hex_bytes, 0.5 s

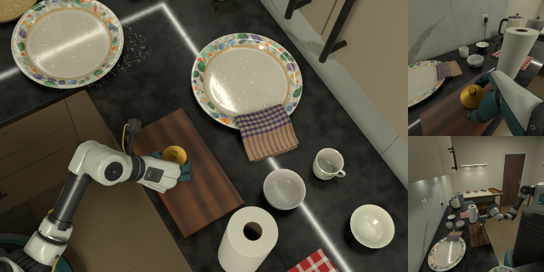R 9 1280 515, 25 80 55, 90 1 -43, 53, tips 15 9 124, 24 77 125, 7 77 125, -10 42 56, -22 42 51. Camera 1404, 6 91 42, 100 -6 0

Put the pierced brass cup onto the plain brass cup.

8588017078008008000447F76D67FF80692F8078019598088037E78388017E6835
